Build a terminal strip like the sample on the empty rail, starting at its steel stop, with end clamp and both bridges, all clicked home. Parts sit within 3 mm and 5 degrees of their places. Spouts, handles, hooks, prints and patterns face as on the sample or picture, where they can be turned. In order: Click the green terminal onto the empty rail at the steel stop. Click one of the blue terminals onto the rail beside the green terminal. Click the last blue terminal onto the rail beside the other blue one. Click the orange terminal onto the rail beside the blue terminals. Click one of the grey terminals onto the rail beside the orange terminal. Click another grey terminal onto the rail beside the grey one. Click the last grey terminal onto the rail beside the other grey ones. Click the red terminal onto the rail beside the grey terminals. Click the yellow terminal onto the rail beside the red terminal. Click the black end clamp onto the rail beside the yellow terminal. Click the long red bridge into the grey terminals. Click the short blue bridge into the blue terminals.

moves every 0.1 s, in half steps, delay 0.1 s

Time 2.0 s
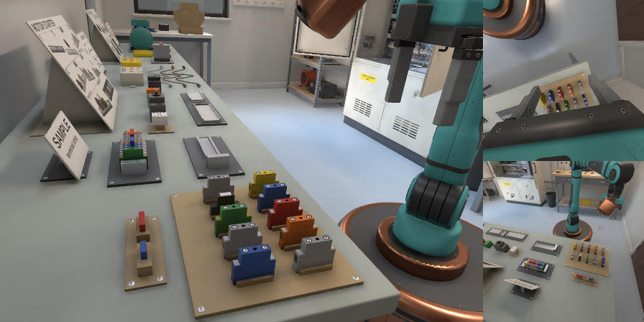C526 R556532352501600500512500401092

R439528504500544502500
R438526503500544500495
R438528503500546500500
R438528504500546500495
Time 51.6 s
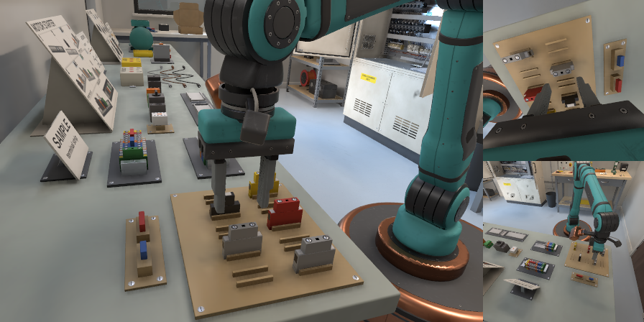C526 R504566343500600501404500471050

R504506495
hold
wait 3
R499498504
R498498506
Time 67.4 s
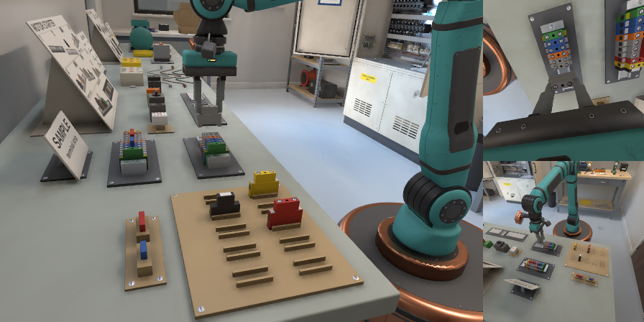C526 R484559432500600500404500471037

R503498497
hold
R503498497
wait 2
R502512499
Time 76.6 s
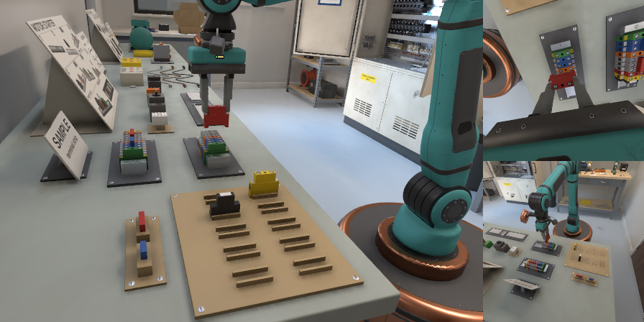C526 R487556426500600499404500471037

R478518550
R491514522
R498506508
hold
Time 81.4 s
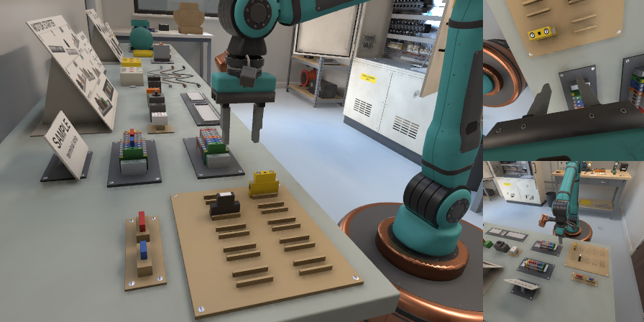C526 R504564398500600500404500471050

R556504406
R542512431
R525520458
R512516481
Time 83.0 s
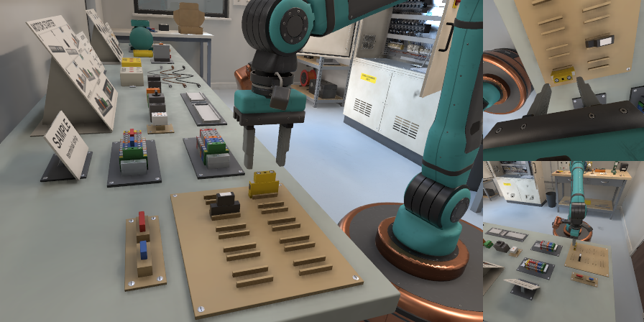C526 R514568382501600500404501471050

R502530501
R502530501
R502520501
hold
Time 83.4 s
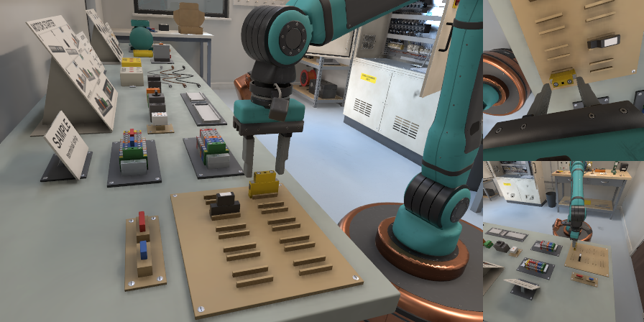C526 R514572382501600500404501471050

hold
R502498501499500502460
R502498501499500502460
R502498501500500500460
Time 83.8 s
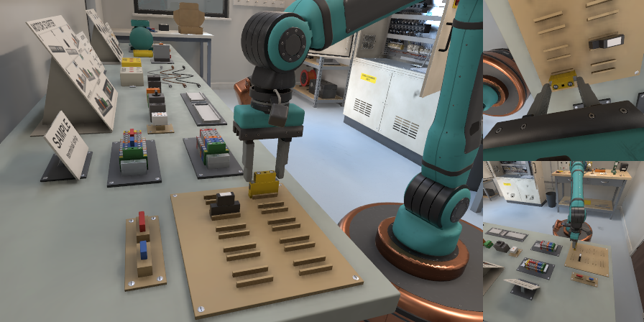C526 R514574382500600500404500471047

R499498502500500500490
R499498502500500500490
R502498501500500500490
R502498501
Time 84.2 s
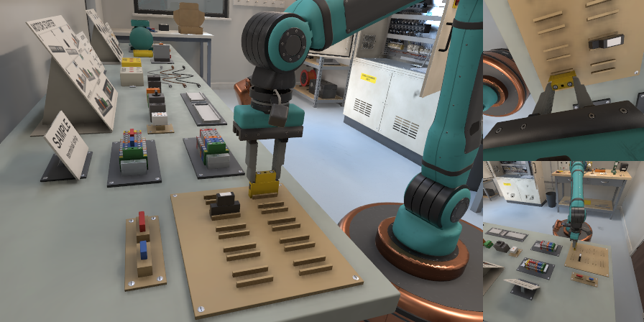C526 R514574382500600500404500471037

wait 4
R502482501
R501462503
R496428511
R488408526
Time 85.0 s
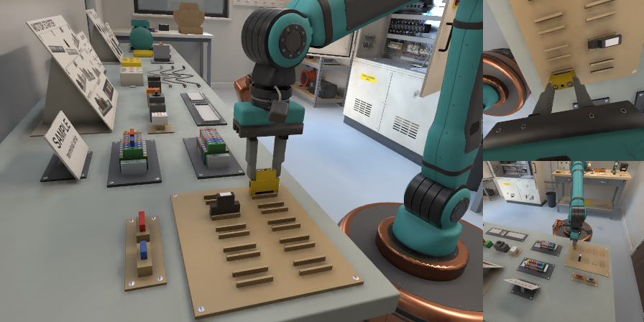C526 R514571382500600500404500471037

R471416554
R455440585
R443470604
R438486613
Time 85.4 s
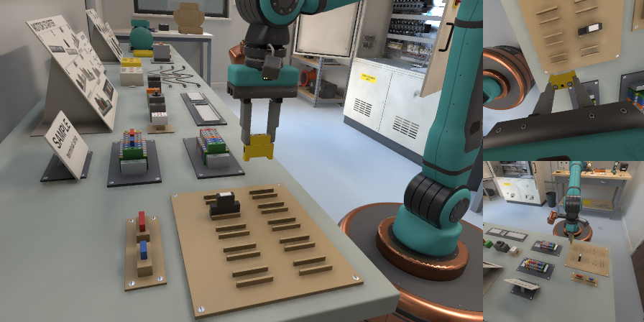C526 R509558390500600500404500471037

R437496614
R436498616
R436500616
R436500616
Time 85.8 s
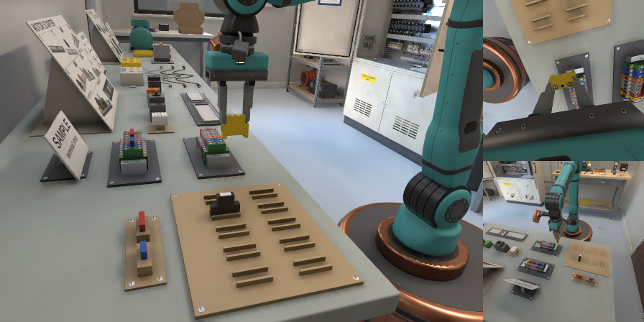C526 R498556410501600499404501471037

R437502614
R441504607
R456512581
R473518552
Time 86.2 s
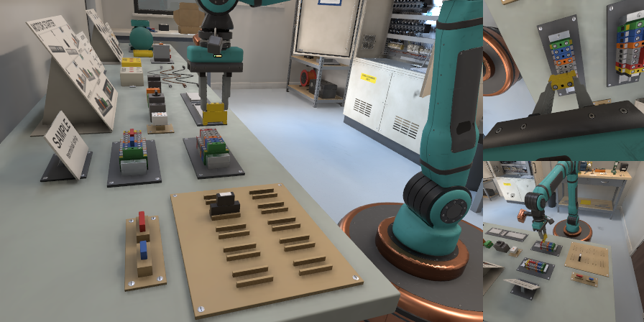C526 R486557431501600499404500471037

R488514524
hold
hold
hold
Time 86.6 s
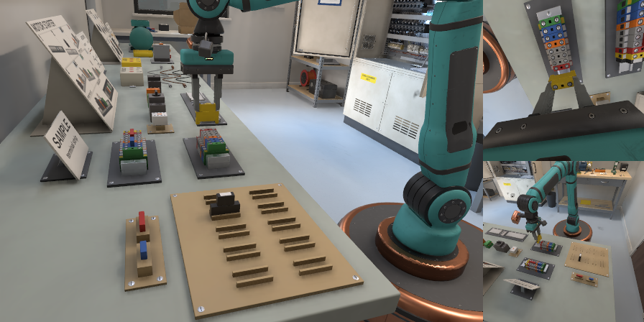C526 R482559437501600500404500471037

hold
hold
R503498499
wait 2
R503510497
R503526497
R503548497
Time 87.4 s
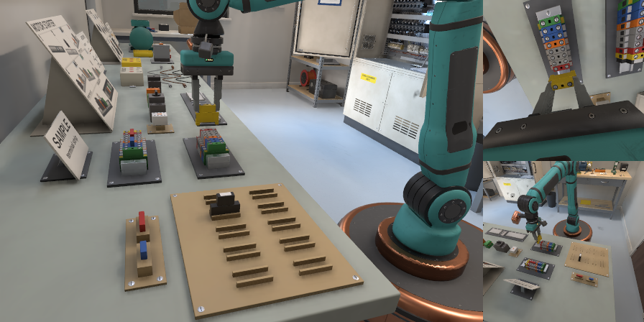C526 R482561437500600500404500471037

R505558497
R503552497
R504542499
R503532499
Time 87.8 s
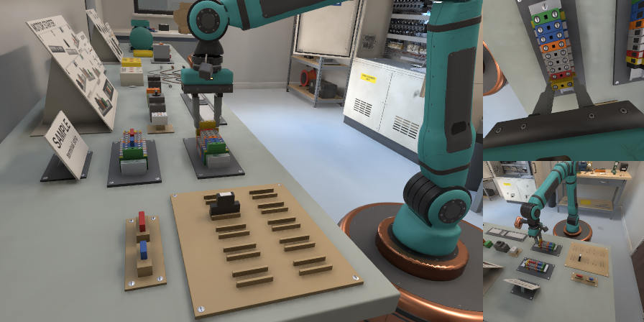C526 R482570437501600500404500471037

R503530499
R503526499
R503528499
R503530499
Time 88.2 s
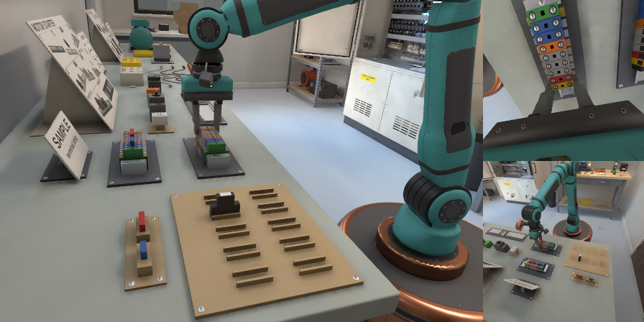C526 R482574437500600500404500471037

hold
R502520499
R503508499
R503500499
R503494499
R503492499
hold
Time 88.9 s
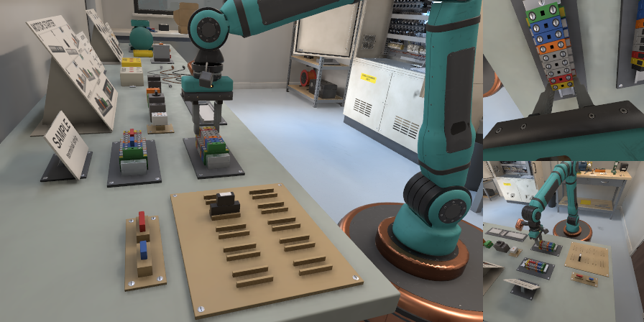C526 R482574437500600500404500471037

hold
R502494499500500500513
hold
R502484499
R503470497
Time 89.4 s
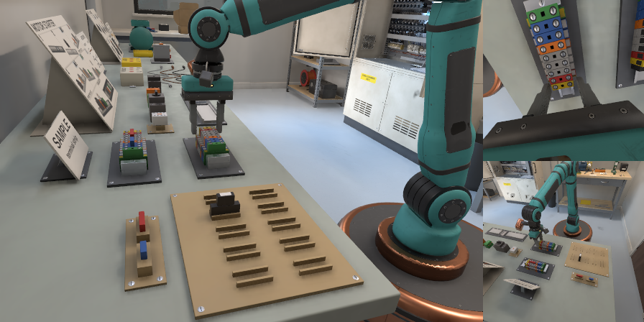C526 R482573437500600500404500471050

R506452479
R511444457
R519458424
R523478396
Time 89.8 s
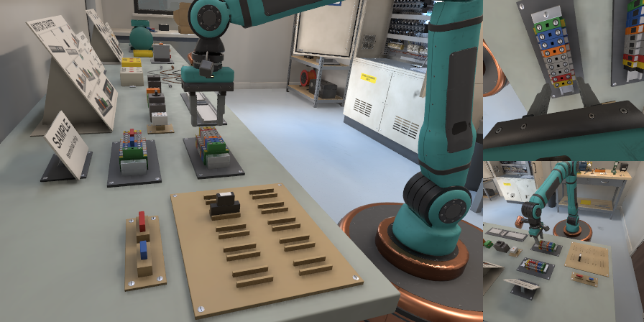C526 R483567434500600500404500471050

R526494380
R526498374500500500492
R527498377
R528498375
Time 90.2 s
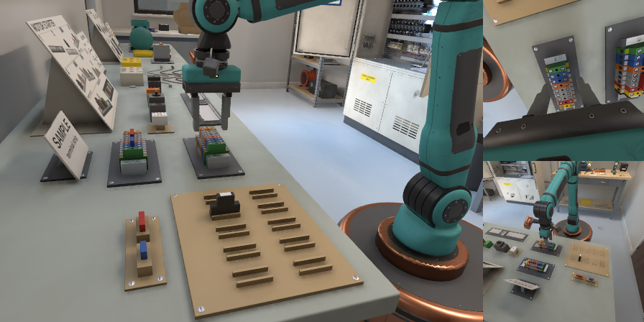C526 R487564414500600500404500471049

R527498376
R527498376
R527498376
R527500376
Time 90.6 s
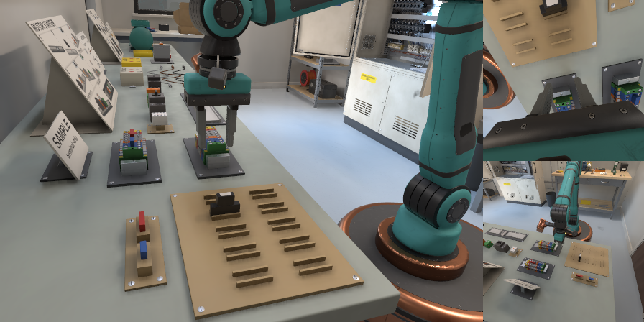C526 R491564391500600501404500471042

R526504380
R525510390
R517522422
R509528455
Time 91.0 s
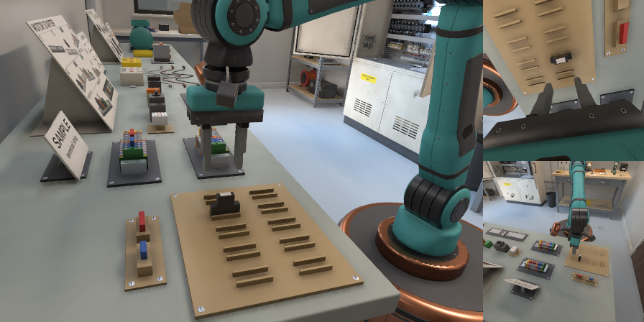C526 R496565370500600501404500471042

R505520485
hold
hold
hold
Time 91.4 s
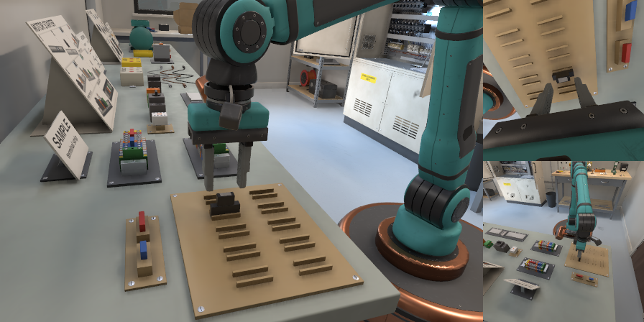C526 R497569364500600500404500471042

hold
hold
hold
R499498504
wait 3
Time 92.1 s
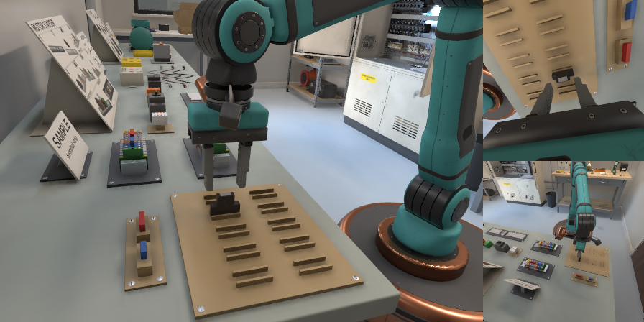C526 R497569364500600500404500471042

R502508501
R502520501
R502530501
R501530502
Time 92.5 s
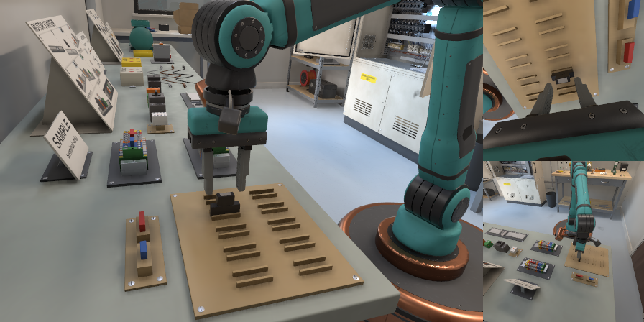C526 R497572364500600500404500471042

R501520502
hold
hold
R502498501
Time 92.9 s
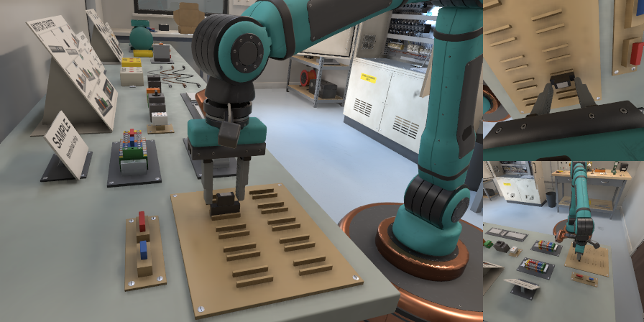C526 R497576364500600500404500471042

R502498501500500500460
R502498501500500500460
R502498501500500500461
hold
hold
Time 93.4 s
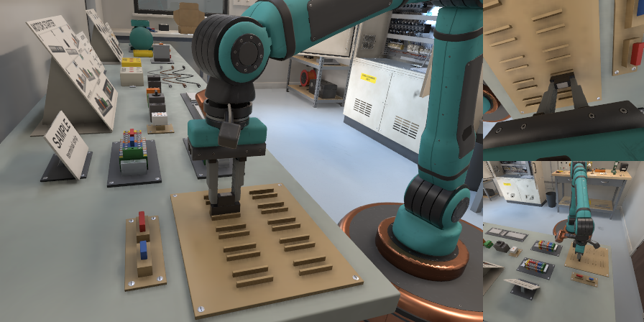C526 R497576364500600500404500471027

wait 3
R499482502
R501460504
R498426514
R495406530
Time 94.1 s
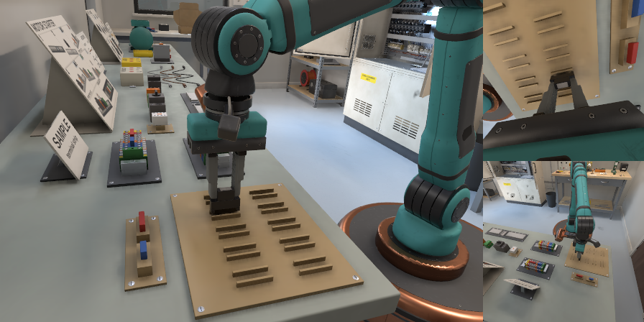C526 R497572364500600500404500471027

R489416564
R483442597
R477470623
R474488630
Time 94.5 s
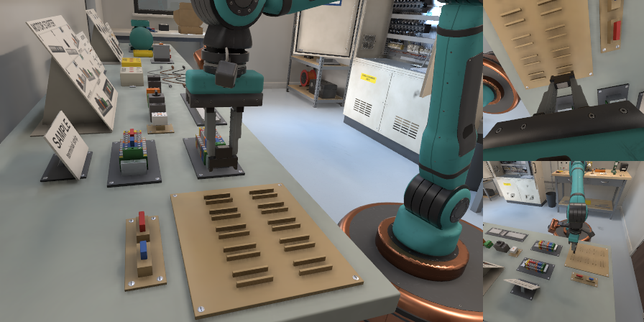C526 R494559377500600500404500471027

R474496632
R476498633
R476498633
R476498633
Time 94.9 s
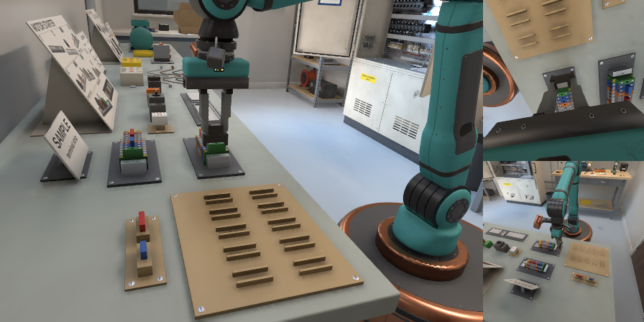C526 R489558400500600499404500471027

R474498632
R474498632
R474498630
R477502621
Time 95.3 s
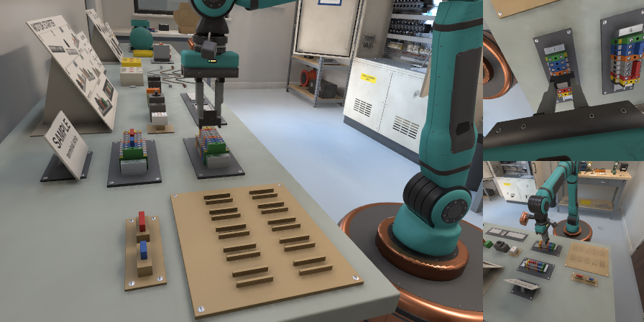C526 R484558424500600499404500471027

R484510593
R490518560
R496514528
hold
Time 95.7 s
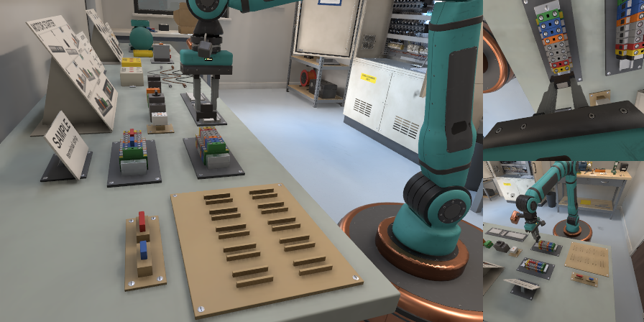C526 R481560440500600500404500471027

hold
hold
R502498499
hold
R503498497
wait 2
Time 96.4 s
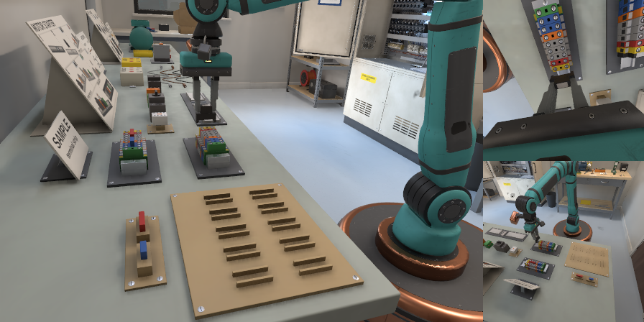C526 R481561441500600500404500471027

hold
R502512499
R502528499
R503548497
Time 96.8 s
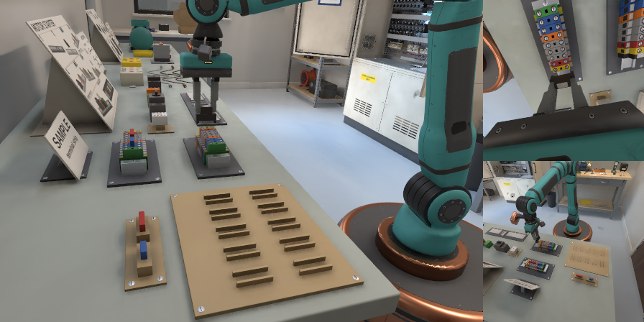C526 R481562440500600500404500471027

R503556497
R505552497
R503542497
R502532499
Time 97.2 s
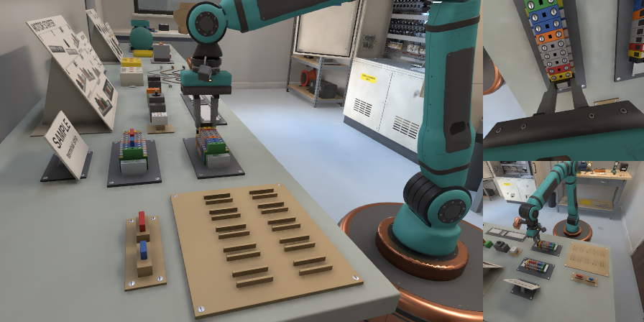C526 R481572440500600500404500471027

R502530499
R502532499
R502528499
R502528499
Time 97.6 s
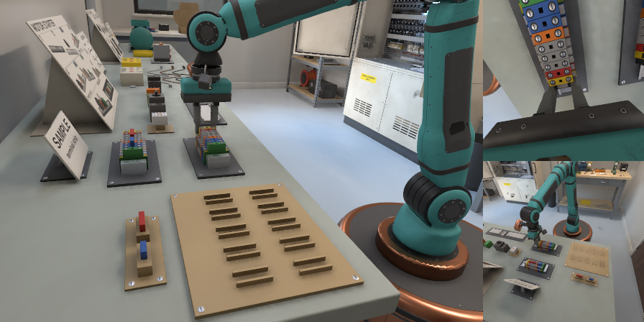C526 R481576440500600500404500471027

hold
R502518499
R502508499
R502500499
R502492499
hold
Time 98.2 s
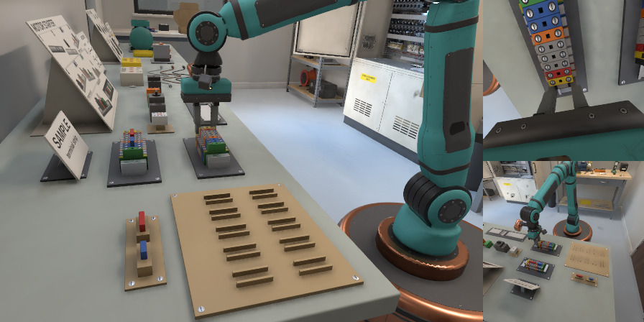C526 R481576440500600500404500471027

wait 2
R502494499500500500515
hold
R502484499
R503468497
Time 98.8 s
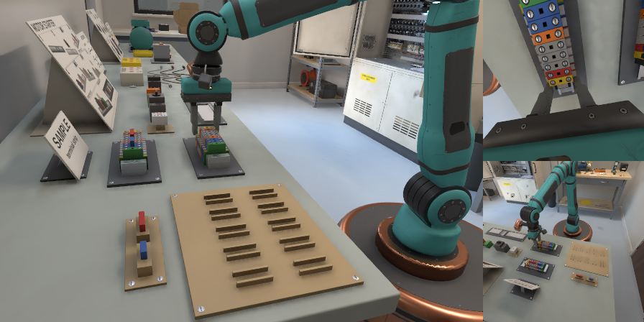C526 R481575440500600500404500471042

R500446485
R499434468
R493448435
R488472404500498500495
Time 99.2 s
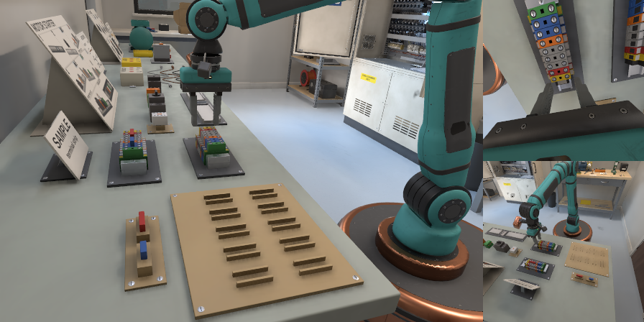C526 R481568437500600500404500471042

R484492382
R484498376
R485496374
R485496374498500499495
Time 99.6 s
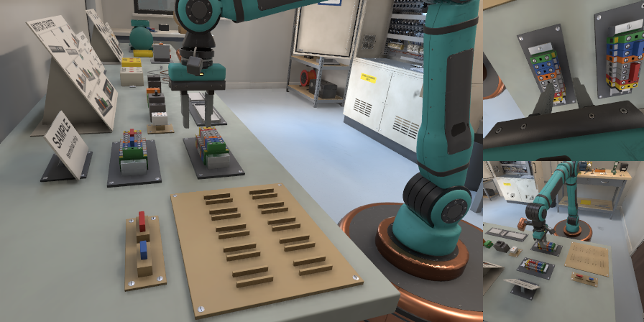C526 R478565419500600500405500470037

R483498373
R483498375
R483498375500498500500
R485498376500498500495
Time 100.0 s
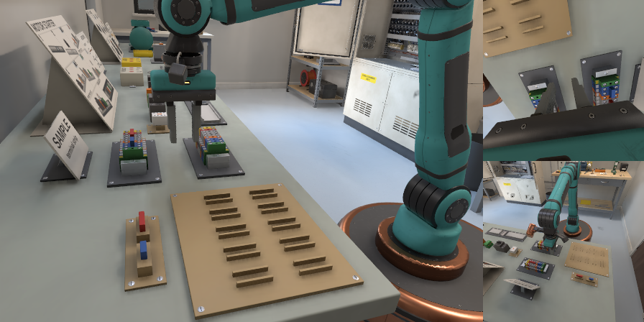C526 R475564396500600500405500470032

R484498373
R483498375497500501495
R483496375497498501500
R485500377
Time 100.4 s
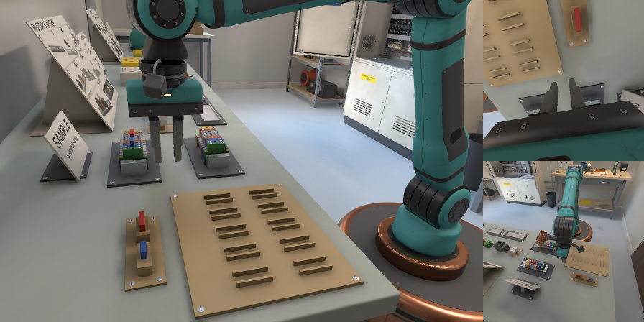C526 R471564373500600501405501469022

R486516388
R487532405
R491540438
R497540470
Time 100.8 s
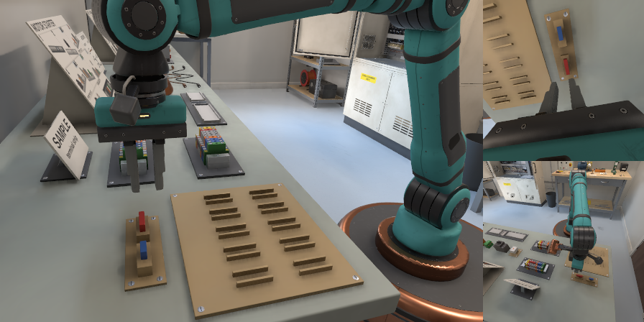C526 R469567352500600501405500468022

R501524492
hold
hold
hold
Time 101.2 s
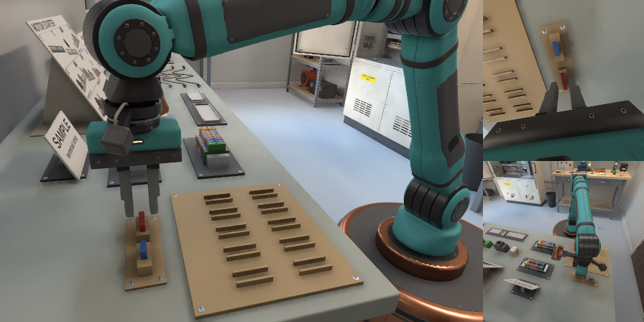C526 R468573348500600500405500468022

R501498503
hold
R501498504
hold
R501496504
hold
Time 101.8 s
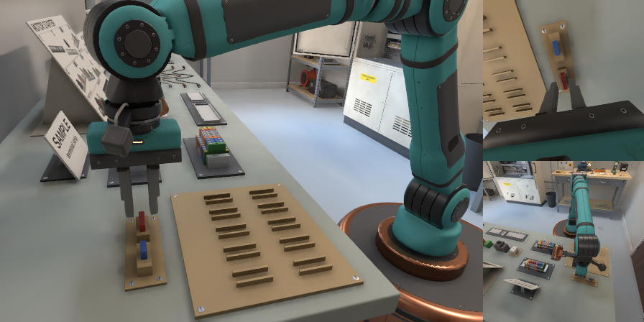C526 R468573348500600500405500468022

hold
hold
R502508501500502500500
R502516501
R502524501500504500500
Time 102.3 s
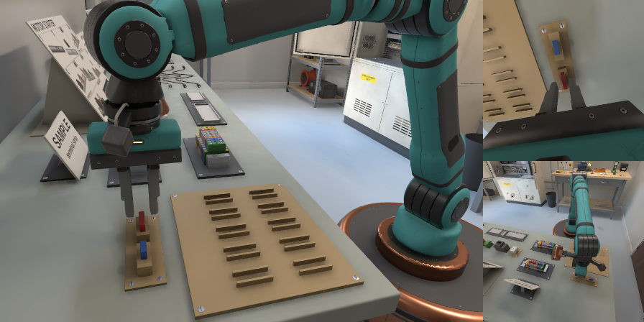C526 R468574349500600500405500469022

R499522502
R499514502
R499506502
hold
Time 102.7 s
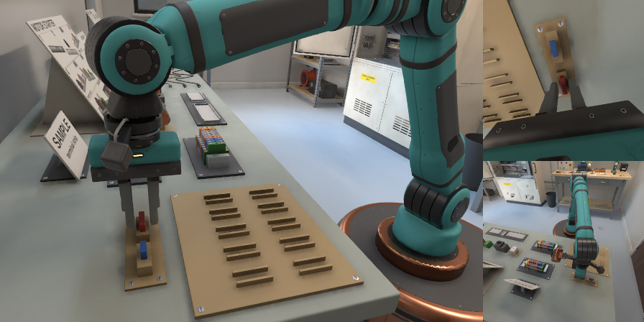C526 R468578349500600500405500470022

hold
R502498501500502500478
hold
R502498501500500500500
hold
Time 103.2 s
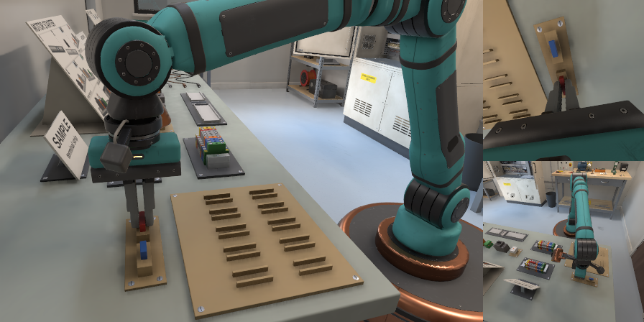C526 R468578349500600500404500471007

hold
hold
R501480503
R503458505
R505426516
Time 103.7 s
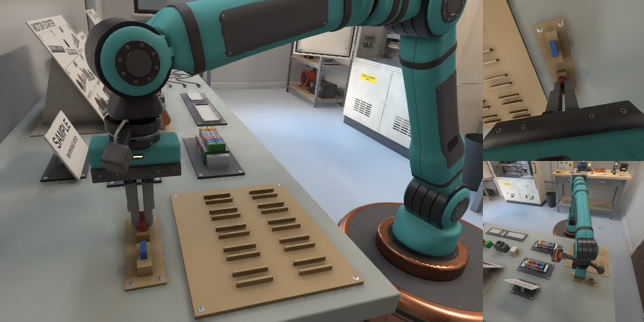C526 R468577349500600500404500470007

R508406534
R517420568
R525446602
R530476626
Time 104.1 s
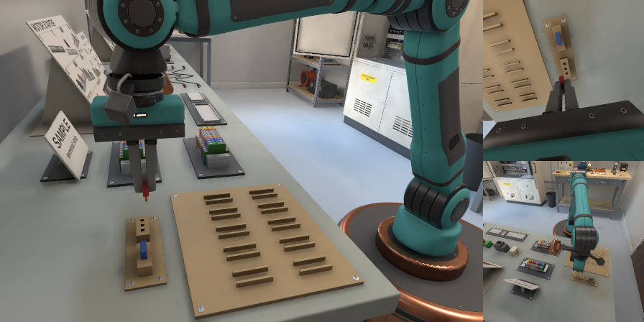C526 R469564354500600500404500471007

R532490633
R530496633
R532498633
R532498634
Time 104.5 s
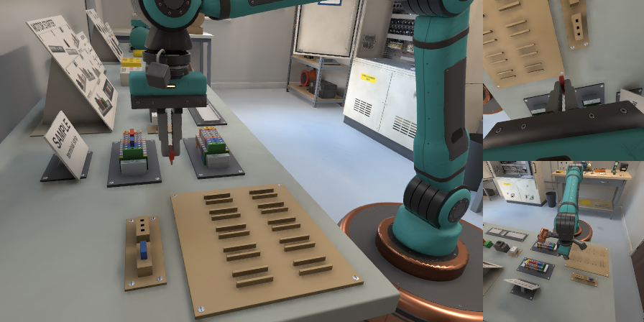C526 R474561377500600499404500470007

R532498634
R532496634
R532496632
R533498630
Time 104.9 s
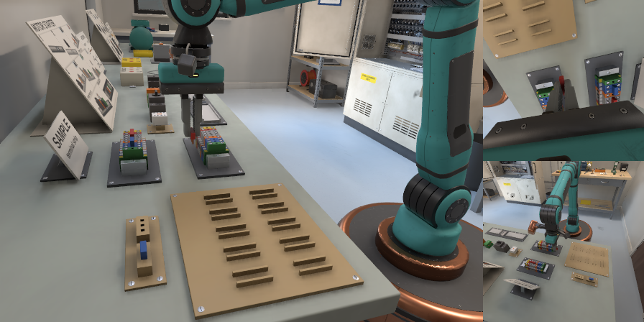C526 R480561401500600499404500470007

R531502623
R523510595
R516518562
R508516528
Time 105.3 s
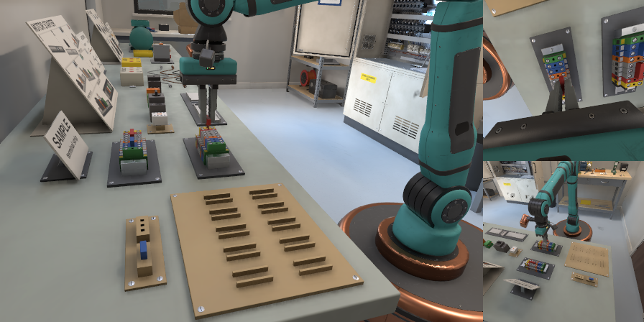C526 R485562423500600499404500471007

hold
hold
hold
hold
hold
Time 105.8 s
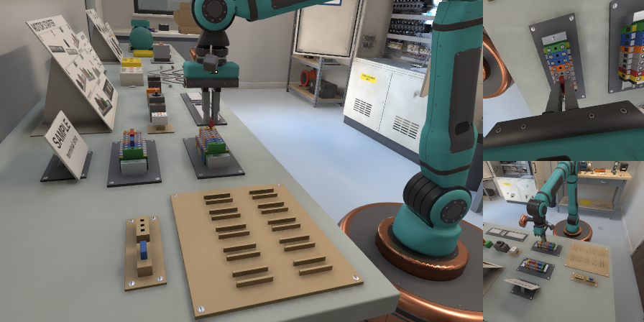C526 R485564427500600500404500470007

R503496499
R503496497
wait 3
R502506501
R502514501
